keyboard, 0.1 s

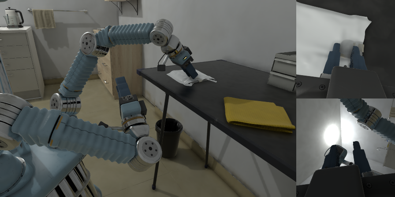R -81 202 545, -33 -54 77, -7 83 55, 30. L 187 229 764, 62 75 24, 36 0 -93, 23. Camera 1104, 1 41 91, 100 -1 0

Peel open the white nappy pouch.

L> d1 f1 w1 k1 j2 z7
